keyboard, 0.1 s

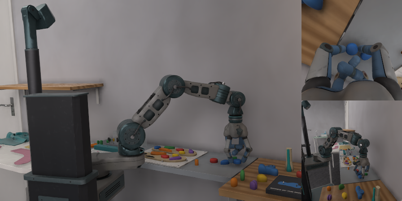R 360 435 1482, 0 100 0, -66 0 75, 0, tips 0 -36 158, 37 0 158, 0 -23 98, 16 0 129. Base. Camera 464, -1 11 99, 100 5 0

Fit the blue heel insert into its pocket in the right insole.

> a15 r10 w8 q2 thumb 0 1 0
